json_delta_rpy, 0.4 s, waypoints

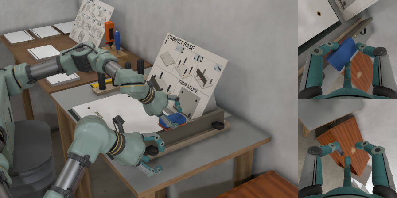R 503 -360 207, 71 28 -64, 62 -69 38, 46, tips 0 -31 147, 26 16 146, -26 15 146. L 663 -43 132, 65 19 -74, 71 20 68, 50, tips 0 32 147, 29 -16 147, -29 -16 147. Base. Camera 270 -1214 858, 22 86 -47, 96 -27 -3

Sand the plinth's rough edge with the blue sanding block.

{"right": {"position": {"x": -0.4, "y": 0.0, "z": 0.2}, "rotation": {"roll": -0.1, "pitch": 0.0, "yaw": 0.0}, "thumb": {"thumb_x": 0.0, "thumb_y": 0.0, "thumb_z": 0.1}, "index": {"index_x": 0.3, "index_y": 0.3, "index_z": 0.1}, "middle": {"middle_x": -0.3, "middle_y": 0.3, "middle_z": 0.1}}, "left": {"position": {"x": 15.9, "y": 4.0, "z": -18.5}, "rotation": {"roll": -0.5, "pitch": 1.7, "yaw": 0.0}, "grip": 0.24, "thumb": {"thumb_x": 0.0, "thumb_y": 0.2, "thumb_z": 0.1}, "index": {"index_x": -24.5, "index_y": 4.0, "index_z": -9.0}, "middle": {"middle_x": 26.0, "middle_y": 5.1, "middle_z": -9.0}}, "base": {"forward": -0.1, "left": 0.1, "turn_left": 0.0}}
